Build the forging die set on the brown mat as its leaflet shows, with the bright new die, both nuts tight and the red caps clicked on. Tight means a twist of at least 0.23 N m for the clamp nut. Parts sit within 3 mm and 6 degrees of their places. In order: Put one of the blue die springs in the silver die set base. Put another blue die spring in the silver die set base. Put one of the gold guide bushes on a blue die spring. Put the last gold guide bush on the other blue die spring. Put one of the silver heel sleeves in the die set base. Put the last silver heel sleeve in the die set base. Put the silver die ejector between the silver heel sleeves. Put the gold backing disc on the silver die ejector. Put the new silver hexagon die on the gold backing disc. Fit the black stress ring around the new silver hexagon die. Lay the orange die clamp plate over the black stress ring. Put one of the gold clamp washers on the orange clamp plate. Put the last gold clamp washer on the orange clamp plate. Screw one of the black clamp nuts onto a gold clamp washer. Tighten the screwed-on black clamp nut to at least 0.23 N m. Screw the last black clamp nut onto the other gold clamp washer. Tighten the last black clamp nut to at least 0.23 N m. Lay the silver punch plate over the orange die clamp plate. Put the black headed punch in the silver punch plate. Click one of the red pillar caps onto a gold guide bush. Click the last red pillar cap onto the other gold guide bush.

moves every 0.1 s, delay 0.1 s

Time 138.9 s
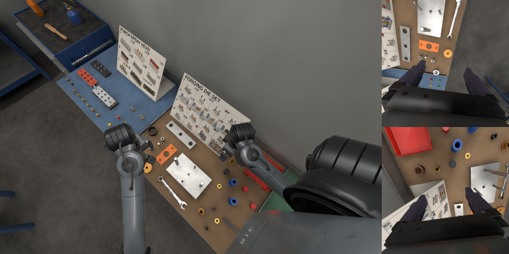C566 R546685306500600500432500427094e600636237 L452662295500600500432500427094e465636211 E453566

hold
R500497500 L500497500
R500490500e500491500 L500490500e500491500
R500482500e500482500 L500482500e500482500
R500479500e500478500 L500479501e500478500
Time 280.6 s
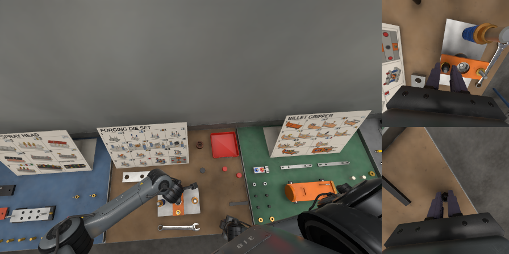C569 R545749213500600500466500406016e612641237 L482725252500600500512500401026e419631220 E471569

R491475502500494500500 L486491505500468500540
R479473506500485500500 L487497505500463500539
R465476509500475500500 L486498505500462500500
R460481510500469500500 L486499505500462500500
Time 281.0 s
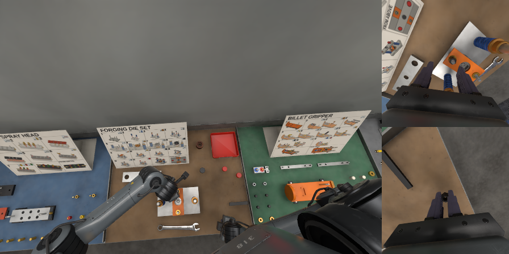C569 R536738215500600500488500401016e610642243 L476723255500600500561500420068e416632215 E471569

R463486508500466500500 L488500504500463500500
R468489507500465499500 L490501504500463500500e503508486
R468489508500465500500 L490502504500463500500e504508486
R469490508499465500500 L489503504500463500500e504507487
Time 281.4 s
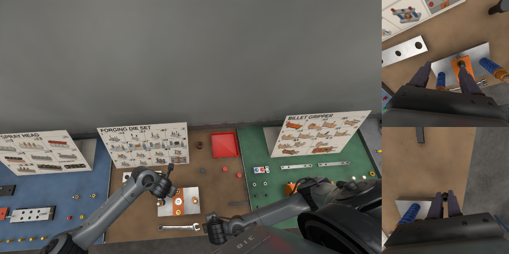C569 R521733219500600500540500408016e600647250 L471723257500600500594500466068e416635208 E471569

R471490508499466500500 L489503504500462500500
R470490507500466500500 L490503503500462500500
R470490508500466500500 L491503503500463500500
R468489508500465500500 L491503504500463501500
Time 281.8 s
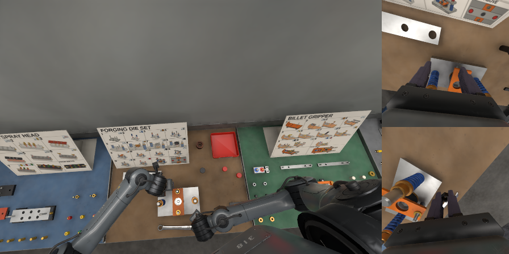C569 R508726222500600500581500441016e591647248 L467722258500600500597500522068e418636203 E471569

R467488507500465500500 L491503504500463500500
R464488509500466500500 L492504504500463500500
R462489510500468500500 L491504503500463500500
R467492508500475500500 L492504503500463500500
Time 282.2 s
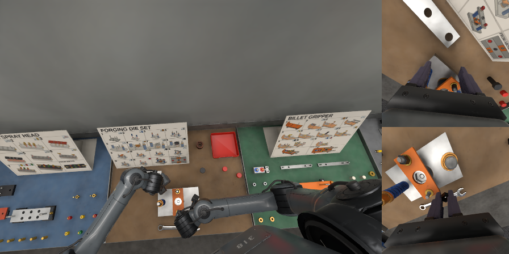C569 R492721225500600500599500489016e577650244 L464724259500600500570500571068e421639199 E471569

R474495506500483500500 L491504503500463500500
R486498503500491500500 L492504504500462500500
L492503504500462501500e513509488
L493503503500463501500e514509488
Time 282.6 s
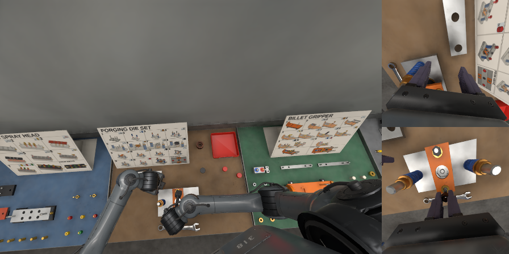C569 R485720227500600500600500506016e570650243 L460725261500600500519500598068e426642194 E471569

L492504502500463500500e513507489
L490504504500463500500e513506490
L491504504500463500500
R500500500 L492504503500463500500
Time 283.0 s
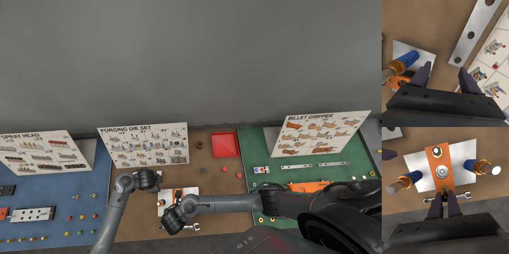C569 R485720227500600500600500505016e570650243 L456727262500600500463501593068e432645190 E471569

L492504503500463500500
L491504503500463501500
L492504504500463501500
L492504503501463500500
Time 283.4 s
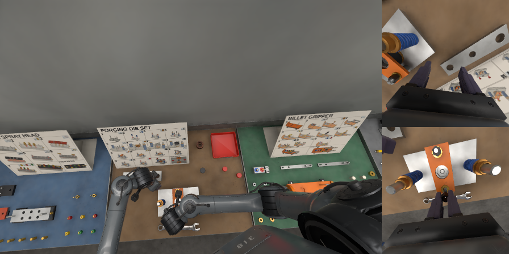C569 R485720227500600500600500505016e570650243 L452729264500600499418501558068e439647186 E471569

L491503504501463500500
L490503504500463501500
L491504504500463501500
L491504503500463500500
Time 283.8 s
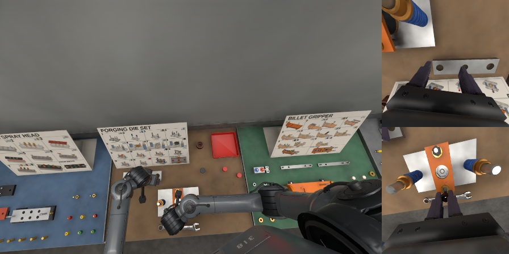C569 R485720227500600500600500505016e570650243 L448730266500600500400500504068e445649184 E471569

R500500500500499500500 L491504503500463500500
L490504504500463501500
L490505504500463501500
L489505504501463500500
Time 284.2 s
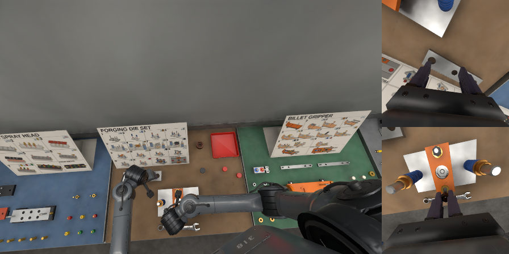C569 R485720227500600500600500506016e570650243 L444733267500600499414500449068e450650183 E471569

L489505505501463500500
L488505505500463500500
L488505505500463501500
L487505505500464501500
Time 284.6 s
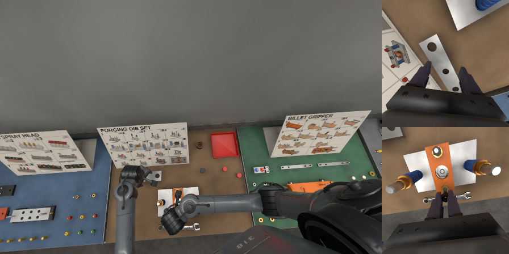C569 R485720227500600500600500506016e570650243 L439735269500600500456500410068e455650186 E471569

L486506506500465500500
L487506506500470500500
L489505504500477501500
L494502502500487501500
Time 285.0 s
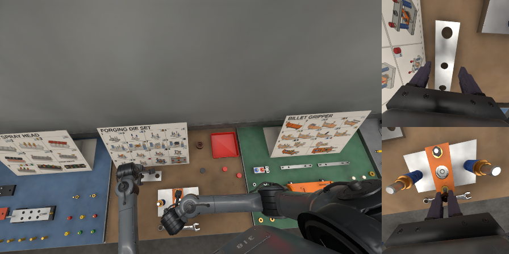C569 R485720227500600500600500506016e570650243 L433737271500600500500500400068e457650191 E471569

L498500501
hold
hold
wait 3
R500505500
